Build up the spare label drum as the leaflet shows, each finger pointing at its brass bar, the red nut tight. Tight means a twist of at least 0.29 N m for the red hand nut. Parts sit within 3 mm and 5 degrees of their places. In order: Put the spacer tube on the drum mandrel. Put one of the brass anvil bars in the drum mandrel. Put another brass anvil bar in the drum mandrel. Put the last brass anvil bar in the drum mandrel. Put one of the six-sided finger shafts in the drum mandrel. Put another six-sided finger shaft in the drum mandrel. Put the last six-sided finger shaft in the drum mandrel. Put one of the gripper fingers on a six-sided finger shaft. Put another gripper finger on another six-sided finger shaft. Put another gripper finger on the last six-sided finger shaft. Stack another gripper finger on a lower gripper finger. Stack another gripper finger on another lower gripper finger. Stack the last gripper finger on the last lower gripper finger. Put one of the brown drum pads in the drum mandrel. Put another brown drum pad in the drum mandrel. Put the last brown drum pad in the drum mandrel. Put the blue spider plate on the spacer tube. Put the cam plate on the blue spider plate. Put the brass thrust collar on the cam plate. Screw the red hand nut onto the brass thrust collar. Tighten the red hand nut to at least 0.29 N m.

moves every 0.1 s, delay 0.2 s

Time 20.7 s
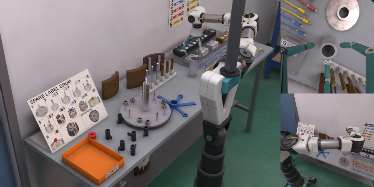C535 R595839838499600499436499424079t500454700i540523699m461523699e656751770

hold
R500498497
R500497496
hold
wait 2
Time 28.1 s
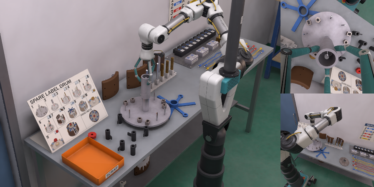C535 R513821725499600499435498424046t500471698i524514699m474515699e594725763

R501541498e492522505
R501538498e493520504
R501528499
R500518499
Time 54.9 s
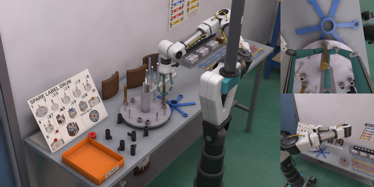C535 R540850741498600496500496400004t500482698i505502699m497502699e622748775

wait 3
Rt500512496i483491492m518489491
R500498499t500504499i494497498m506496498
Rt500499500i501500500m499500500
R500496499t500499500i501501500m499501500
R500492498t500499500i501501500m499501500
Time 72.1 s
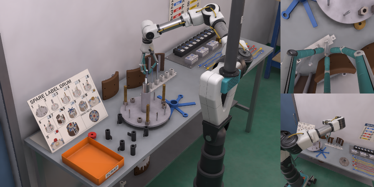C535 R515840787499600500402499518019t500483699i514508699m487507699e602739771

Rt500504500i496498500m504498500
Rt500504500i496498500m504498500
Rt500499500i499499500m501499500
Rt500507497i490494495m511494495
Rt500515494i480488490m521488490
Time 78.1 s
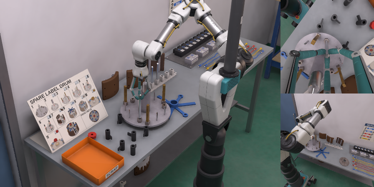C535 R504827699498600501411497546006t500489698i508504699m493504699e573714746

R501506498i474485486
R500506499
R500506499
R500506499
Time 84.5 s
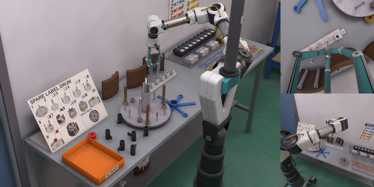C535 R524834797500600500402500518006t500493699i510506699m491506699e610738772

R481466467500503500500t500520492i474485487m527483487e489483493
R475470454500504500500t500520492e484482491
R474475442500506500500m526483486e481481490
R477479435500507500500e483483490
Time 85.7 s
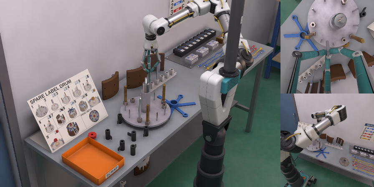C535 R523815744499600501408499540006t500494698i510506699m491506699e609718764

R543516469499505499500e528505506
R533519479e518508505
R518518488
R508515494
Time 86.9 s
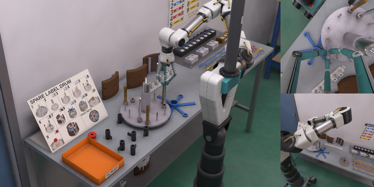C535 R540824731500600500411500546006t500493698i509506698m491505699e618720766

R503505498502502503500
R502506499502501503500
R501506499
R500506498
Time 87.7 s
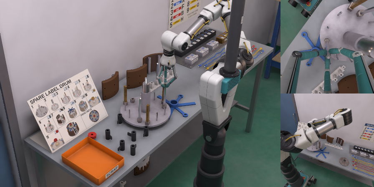C535 R541829731497600502412496547006t500493698i509506698m491505699e619722767

R500506499
R500506498
R500506498e502509504
Re503509504
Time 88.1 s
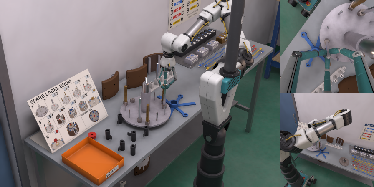C535 R541831731497600502412496547006t500493698i509506698m491505699e618724768

R500501499
hold
hold
Rt500519493i474484487m527483486
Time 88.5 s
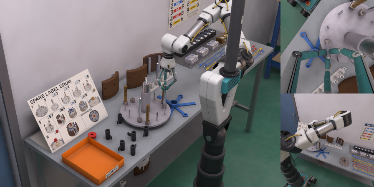C535 R541832731497600502412496547006t500493698i509506698m491505699e618725769

Rt500516494i477486489m524486488
Rt500507498i490494496m510494496
Rt500500499i500501500m499500500
R500499498t500499500i501501500m499500500
R500498498t500498500i501501500m499500500
R500493498t500498500i501501500m499501500
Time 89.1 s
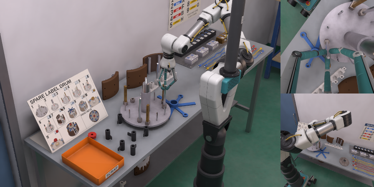C535 R541832731497600502412496547010t500492698i511507699m489507700e618725769

R500487498t500495500i503502500m497502500
R500477499t500488500i509505500m492505500
R500469499t500488501i509505501m491504500
R499467509500499499500t500492501i505502501m494503500
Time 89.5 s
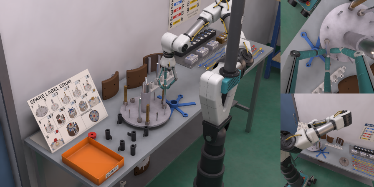C535 R541829731496600502412496547020t500485699i515509699m486509700e619724768

R498471520500498499500t500497500
R496479538500495499500
R495485553499493499500t500499500e521508503
R494492565499492499500e517511504
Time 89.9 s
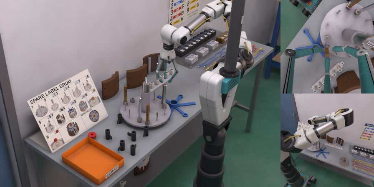C535 R540820735497600502411496546034t500477699i520512700m480512700e623721767

R494497569500492499500e512513505
R493501571500492499500i501500500e506513505
R493504571500492499500
R493506571500491499500
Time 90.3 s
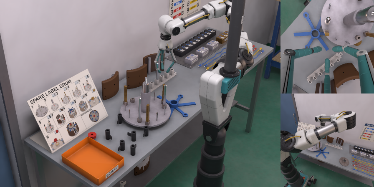C535 R538817758498600500407498537034t500476699i520512700m480512700e628725769

R493508570501491500500
R493510570501491500500
R493513568501492500500e481513504
R494517561501493499500
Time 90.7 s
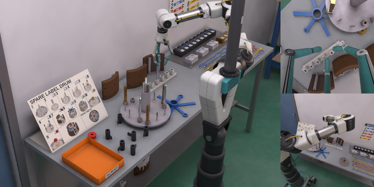C535 R535820783499600499404499527035t500476699i521512700m480512700e627729770

R495519552501494499500
R497519535501495500500
R498518518
R500513506
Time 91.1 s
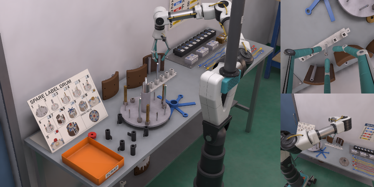C535 R533827806500600498402500519035t500476700i521512700m480512700e617735772

hold
hold
hold
hold
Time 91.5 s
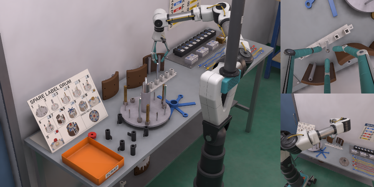C535 R533831808499600499402499517035t500476699i521512700m480512700e617737773

hold
hold
R500498498
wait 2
R500503498501501500500t500504500i495498500m504498500
R499509498t500505500m505497500
R499517498t500505500i495497500
R499520498t500505500i495497500m505497500e494507501
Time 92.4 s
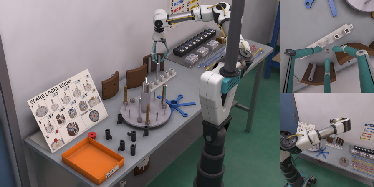C535 R533832807499600500402499518030t500478700i518511700m482511700e617737773

R500519499t500505500i495497500m504497500e494506501
R500515499t500505500i495497500m505497500e496507501
R500508498t500505500i495497500m505497500
Rt500505500i495497500m505498500
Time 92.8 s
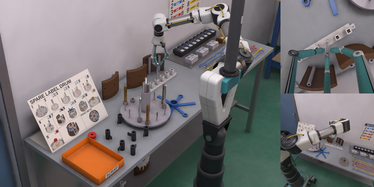C535 R533839807499600500402499518016t500485699i512507700m487507700e615739773

Rt500505500i495497500m505497500
Rt500505498i493496497m507496497
Rt500512495i483490492m517490492
Rt500520491i473485486m526485486
Rt500521491i472484485m527484486
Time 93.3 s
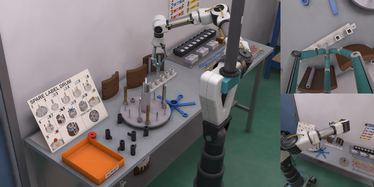C535 R533840807499600500402499518007t500489699i508505700m491505700e615740773

hold
hold
R500490499
R500481499
R500468498
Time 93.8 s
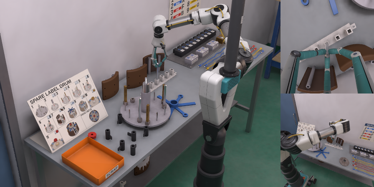C535 R533840807499600500402499518006t500491699i508505700m492505699e615740773

R500461496
R496461490500501499500e499485496
R489466480500503499500e494484495
R479473465500505499500e488484494
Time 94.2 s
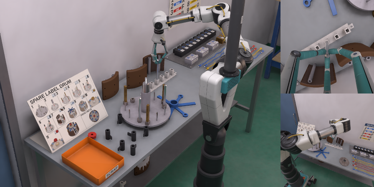C535 R533832807499600500402499518006t500491699i508505700m492505699e617738773

R471478452500506500500e483485494
R465481443500507500500e478485492
R463485438500508500500e473486491
R461488437500508500500e469486489
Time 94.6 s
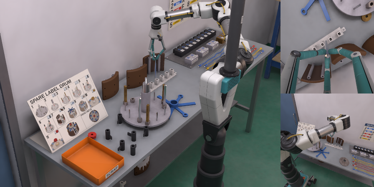C535 R527822798500600500403500523006t500491698i508505700m492505699e614732771

R461490436500508500500e466487488
R461493435500509500500e464488486
R461495436500509500500e462492485
R462498437499508500500e461493483
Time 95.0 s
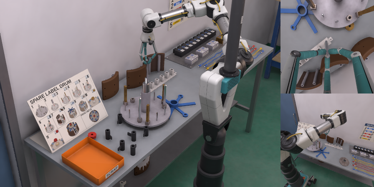C535 R512818774500600500406500533006t500491698i508505700m492505699e600725765

R465502441499508500500e462496483
R471507451499507501500e467499485
R478512462500505501500
R487514477t500519492m527484485
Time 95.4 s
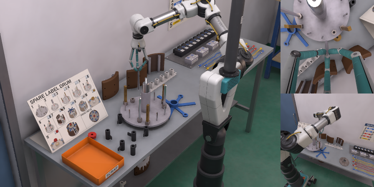C535 R500818755500600500409500542006t500491698i508505700m492505699e589722760

R495513489
R499508497
hold
hold
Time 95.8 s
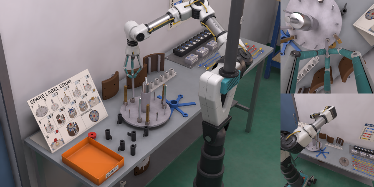C535 R494823746500600500411500546006t500490698i508505700m492505699e582724757

hold
R501499498
R501501499500500501500
R500503500500500502500
R500505500500500503500
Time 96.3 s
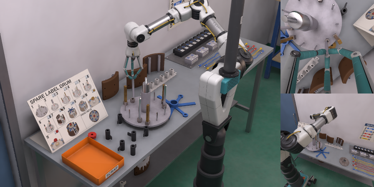C535 R494824746499600500411499546006t500490698i508505700m492505699e582724758

R500506500
R500506499
R500505499
R500505498
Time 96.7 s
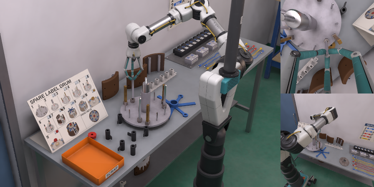C535 R494826746497600500411497546006t500490698i508505700m492505699e583725759

R500505498
R501506498
R500506499
R500506499
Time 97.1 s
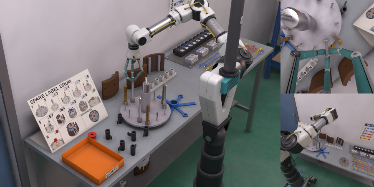C535 R494828746497600500411497546006t500490698i508505700m492505699e583726759

R500505499
R500505498
R500505498
hold
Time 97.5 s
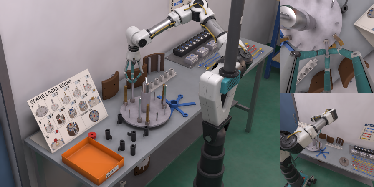C535 R494831746497600500411497546006t500490698i508505700m492505699e582728759

Rt500518493i472484485m527485486
hold
hold
Rt500511496i483490492m517491493
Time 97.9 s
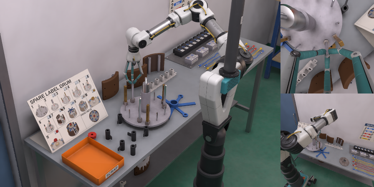C535 R494832746496600500411497546006t500490698i508504699m492505699e582728760

R501500498t500502499i497498499m503498499
R501499498t500499500i501500500m499500500
R501498499t500499500i501501500m499501500
R501493499t500498500i501501500m499501500
R500486499t500498500i502501500m498501500e502492498
R500476498t500493500i508504500m493504500
R499470496t500487501i512507500m489506500
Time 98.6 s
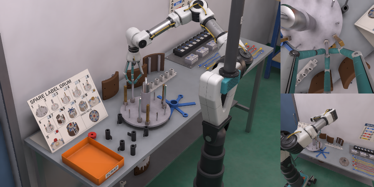C535 R494831746497600500411497546011t500487699i510506700m490506699e583727759

R496472488501501500500t500484501i514508500m486508500
R491478477t500490501
R485490460500502499500t500496500e480493485
R481499447500502499500t500499500e471495480
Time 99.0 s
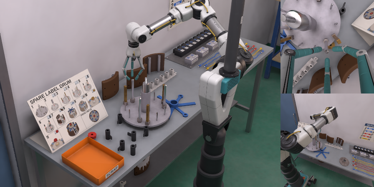C535 R494823746496600500411497546037t500474699i522512700m479512700e583723758

R482509437500503499500e467497477
R485515433500503499500e466500476
R490520431500504500500e468502476
R495523431500503500500e469503476
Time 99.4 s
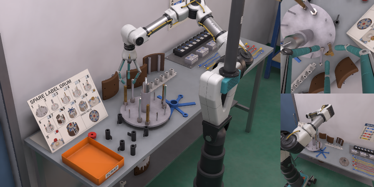C535 R488822730497600500412497548048t500470700i527515700m474515700e575721752

R501526432499503500500e471504476
R506528433499503499500
R511531435499503499500
R515533437500503500500
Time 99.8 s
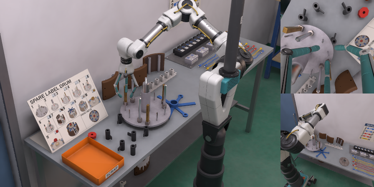C535 R485830706498600501414498552048t500470700i527515700m474515700e563721742

R519536440500503500500
R521538445500503500500e476511476
R520540454e478514478
R516539466499502500500e481516482
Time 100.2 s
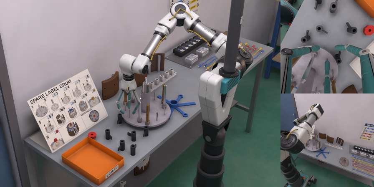C535 R491843682499600501417499555048t500470700i527515700m474515700e552724731

R511533479
R505525490
R502515496
hold
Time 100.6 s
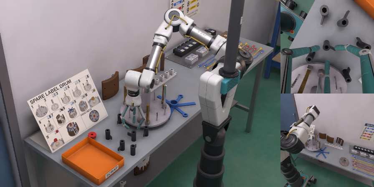C535 R496855672500600500418499557048t500470700i527515700m474515700e547728726

hold
hold
hold
hold
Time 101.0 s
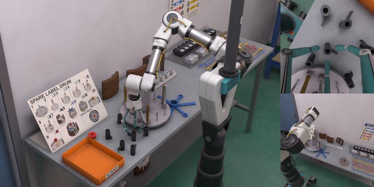C535 R496859671499600500418500557048t500470700i527515700m474515700e546731726

hold
R500500499
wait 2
R499503499t500505500i495497500m504497500
R499508499500501500500
R499512499t500505500i495497500m504498500
R499514499t500505500i495497500m505498500
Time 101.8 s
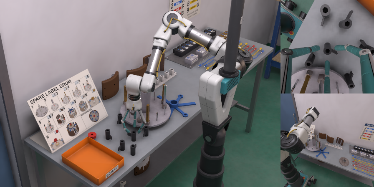C535 R496859671499600500418500557042t500473700i524514700m476514700e545732726

R500513499t500505500i495497500
R501512499t500505500i495497500m504498500
Rt500505500i495497500m504497500
R500503499t500505500i495497500m504497500
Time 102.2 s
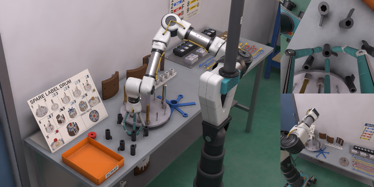C535 R496864671499600500418500558029t500479700i518510700m481511699e544735726

R500500499500500500500t500505500i495497500m504497500
Rt500501500i499500499m501500500
Rt500509497i489494495m510494496
Rt500517493i478487490m520488491
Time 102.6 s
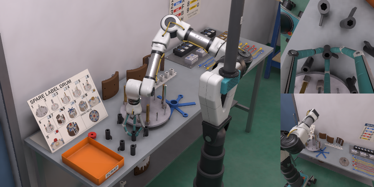C535 R496866671499600500418500558021t500483700i514508701m484509700e544736726

Rt500523490i471483486m528484487
R500499498t500515495i480487492m519489493
hold
R500498498t500513496m519488492
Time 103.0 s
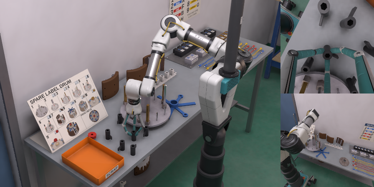C535 R496866671500600499418500558018t500486698i513509699m485509699e544736726

R500491499
R499482501500499500500e505488502
R495469509500495500500
R490460518500491500500
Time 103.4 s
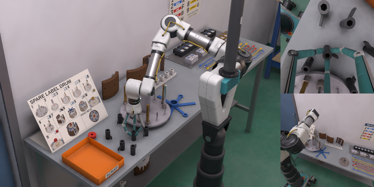C535 R496864671500600499418500558019t500485699i513508699m485508699e544735726

R485453532500485499500
R482449543500480499500
R481449551500476499500e527487528
R483450555500474500500t500515495i479486491m521489491
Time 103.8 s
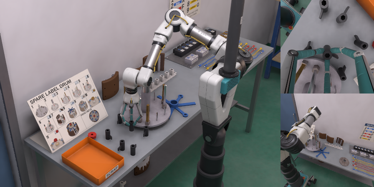C535 R492851679500600499412500547019t500485699i513508699m485508699e549729730

R486452557500473500500t500517494i477484489m524487490
R490454560501472500500t500520493i474483488m527486488
R495456562501471500500i472483487m527485488
R499458563501470500500e529497524
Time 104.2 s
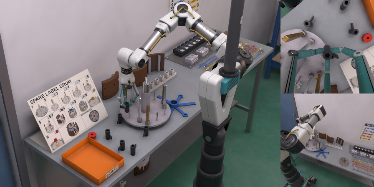C535 R486834698500600499402500518018t500485699i513508699m486509699e559725740

R505460564501470499500m527484488e530497523
R510461564501470499500e531498522
R516466563500470499500e533501523
R519471560500471500500e533502522
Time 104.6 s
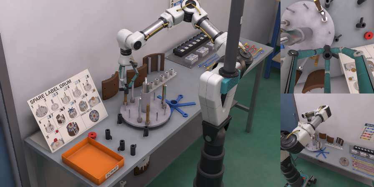C535 R487818724500600499402500479018t500485699i513508699m486509699e572724751

R519480551500476500500
R517491538501481500500
R511502522t500517494i476485489m523487490
R504509509t500514496i480487492m519489492
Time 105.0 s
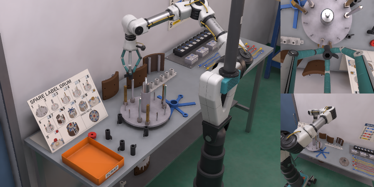C535 R492811742500600498412499452018t500485699i513508699m486509699e581724757

R501508501501498499500
hold
hold
hold
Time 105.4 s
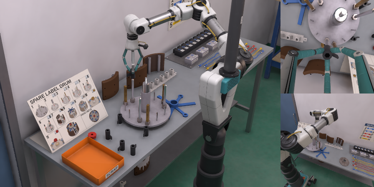C535 R494813746501600499416500446019t500484699i513508699m486508699e584727760

R500502499500501501500
R500505500499501502500
R500508500
R500509500
R500511498
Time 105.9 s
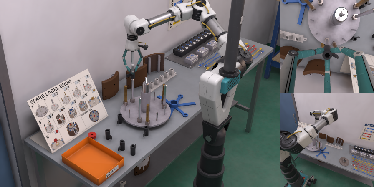C535 R494815746499600499415499447019t500484699i513508699m486508699e585728761

R500515498
R500524498e497512503
R500533499e496514503
R500539498e495517503
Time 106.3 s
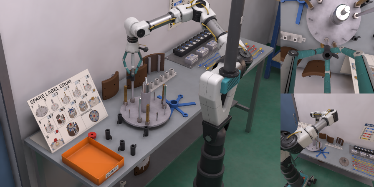C535 R494818746499600498415498447019t500484699i513508699m486508699e584729761

R500542498e495521504
R500542498e494523504
R501542499e494522503
R500540499e494521502
